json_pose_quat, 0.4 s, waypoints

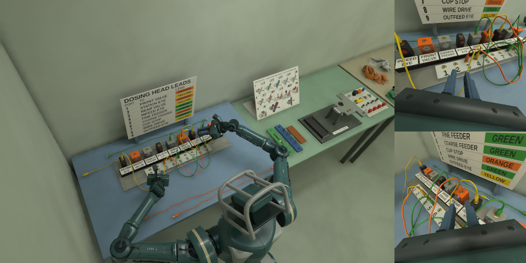R 664 -134 163, 54 65 -54, 79 -61 5, 23. L 534 200 125, 74 -34 -58, -46 -88 -8, 18. Base. Camera -211 456 1451, 53 -34 -77, -47 -88 7
{"right": {"position": [0.664, -0.134, 0.163], "rotation": [0.193, -0.783, -0.395, -0.441], "gripper": 0.023}, "left": {"position": [0.534, 0.200, 0.125], "rotation": [0.077, 0.859, -0.229, 0.451], "gripper": 0.018}, "base": [0.000, 0.000, 0.000]}

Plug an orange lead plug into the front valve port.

{"right": {"position": [0.582, -0.181, 0.143], "rotation": [0.098, -0.809, -0.508, -0.280], "gripper": 0.018}, "left": {"position": [0.482, 0.250, 0.115], "rotation": [-0.037, 0.912, -0.331, 0.238]}, "base": [-0.001, 0.000, 0.000]}
